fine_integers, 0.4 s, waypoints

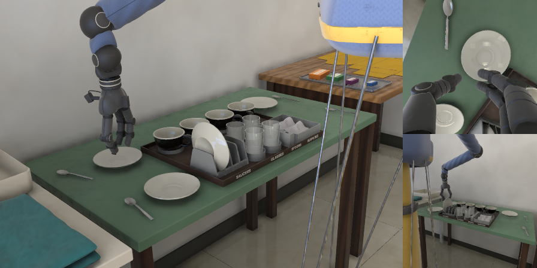R 752 -198 95, 2 -8 -100, -6 -100 8, 32, tips 0 -28 177, 15 26 178, -15 26 178. Base. Camera 144 954 618, 27 -89 -37, -96 -27 -5
75158,-19765,9484,30635,-949,395,3186,0,-2838,17652,1517,2595,17759,-1517,2601,17793,0,0,0

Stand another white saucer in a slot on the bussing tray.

79298,-18704,3577,29610,10,-26,3145,0,-2873,17677,1517,2623,17767,-1517,2623,17775,-2,0,1
